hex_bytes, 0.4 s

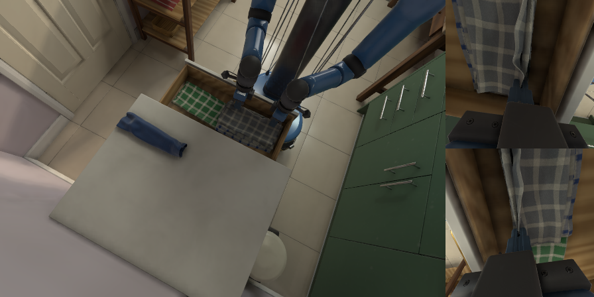R 134 800 452, -4 99 -11, -36 -12 -92, 3. L 291 807 375, -7 99 -10, 52 12 85, 4. Base. Camera 1521, 8 95 30, 100 -8 0

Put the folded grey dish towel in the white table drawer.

7F57EE7F0800800800D388018137E9800800800D2C800800800
